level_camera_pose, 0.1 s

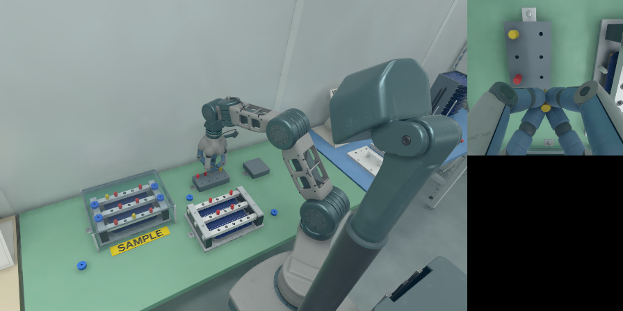R -11 802 876, -1 100 0, -26 0 -97, 7, tips 0 -12 158, 13 0 157, 0 14 158, -13 0 158. Base. Camera 921, 6 64 76, 100 -10 0
R497700469499600500474500403007t500500500i500500500m500500500r500500500 B500500500

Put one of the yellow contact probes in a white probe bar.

R495698453500600500474500403000t500505497i492500496m500492496r508500496
